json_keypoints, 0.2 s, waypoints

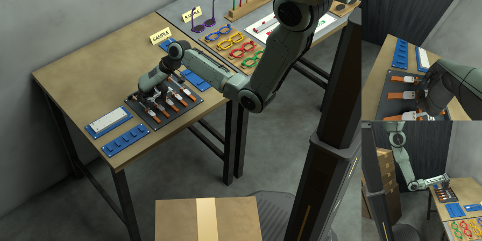R 592 66 32, 0 -1 -100, 69 72 -1, 3, tips 22 40 129, 24 72 131, 8 53 89, -13 49 79. Base. Camera -288 944 1324, 43 -50 -75, -80 -60 -5
{"arm": {"points": [592.2, 66.8, 151.8, 583.5, 57.3, 31.9, 599.6, 74.0, 31.7], "thumb": [21.9, 40.1, 129.1], "index": [24.3, 72.0, 131.2], "middle": [8.1, 52.8, 89.1], "ring": [-13.2, 48.7, 79.2]}, "base": [0.0, 0.0, 0.000]}

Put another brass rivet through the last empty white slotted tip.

{"arm": {"points": [613.6, 112.4, 152.5, 605.7, 103.6, 32.5, 621.8, 120.2, 32.5], "thumb": [22.1, 40.2, 129.1], "index": [24.3, 72.0, 131.1], "middle": [8.1, 52.9, 88.7], "ring": [-13.2, 49.0, 78.6]}}
